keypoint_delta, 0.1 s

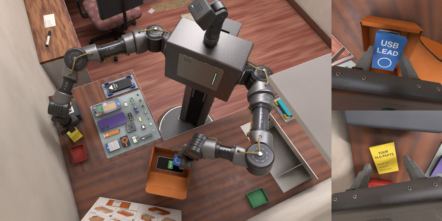R -476 1310 533, 0 100 0, 72 0 69, 73. L 126 1246 351, -13 99 4, -27 0 -96, 56. Base. Camera 1352, 3 89 46, 100 -3 0

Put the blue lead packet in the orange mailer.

R500500500 L457508506508500504490500489 B500500500
